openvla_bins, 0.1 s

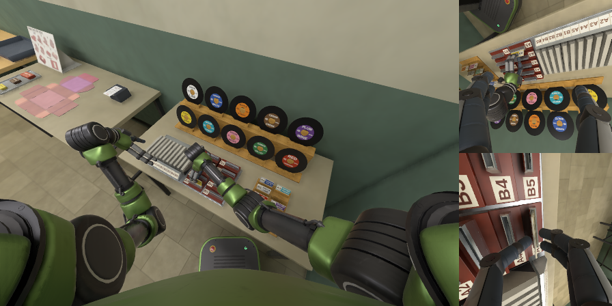R -189 145 876, -28 78 55, -42 42 -81, 12, tips 0 -15 145, 12 14 147, -12 14 146. L -369 -12 685, 42 36 84, -58 -60 55, 126, tips 0 75 145, 12 -74 147, -12 -74 147. Base. Camera 878, 0 -56 -83

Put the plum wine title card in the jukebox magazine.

140 127 122 128 128 128 24 128 128 128 128 128 128 128 128 128 128 128 128 128 128 128 255 128 128 128 128 128 128 128 128 128 128 128 128
